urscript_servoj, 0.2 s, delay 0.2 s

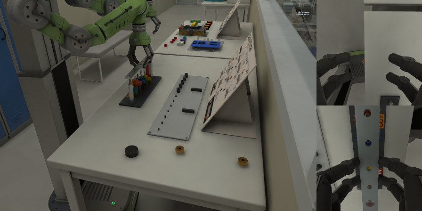R joints -49 -30 67 75 122 146 0, 307 60 134, 0 0 -100, -98 17 0, 25, tips 18 -21 146, 18 21 146, -18 21 146, -18 -21 146. L joints 58 -32 86 56 125 142 -124, 276 510 170, 0 0 -100, 98 -19 0, 59, tips 18 38 138, 18 -37 138, -18 -38 138, -18 38 138. Torso joints 830. Base. Camera 528 -1045 544, -12 86 -49, 99 12 -3
servoj([-0.8467, -0.5206, 1.1616, 1.3069, 2.1219, 2.5468, -0.0001]) # right
rq_move(204) # right
set_thumb([0.018, -0.021, 0.146]) # right
set_index([0.018, 0.021, 0.146]) # right
set_middle([-0.018, 0.021, 0.146]) # right
set_ring([-0.018, -0.021, 0.146]) # right
servoj([1.0113, -0.5533, 1.4926, 0.9778, 2.1746, 2.4766, -2.1693]) # left
rq_move(136) # left
set_thumb([0.018, 0.038, 0.138]) # left
set_index([0.018, -0.037, 0.138]) # left
set_middle([-0.018, -0.038, 0.138]) # left
set_ring([-0.018, 0.038, 0.138]) # left
set_torso([0.830])
set_base([0.000, 0.000, 0.0000])

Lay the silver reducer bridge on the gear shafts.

servoj([-0.8493, -0.4953, 1.0853, 1.3362, 2.1671, 2.4846, 0.0584]) # right
rq_move(234) # right
set_thumb([0.018, 0.005, 0.134]) # right
set_index([0.018, -0.015, 0.127]) # right
set_middle([-0.018, -0.017, 0.126]) # right
set_ring([-0.018, 0.017, 0.126]) # right
set_index([0.018, -0.038, 0.138]) # left
set_base([0.000, 0.000, -0.0002])
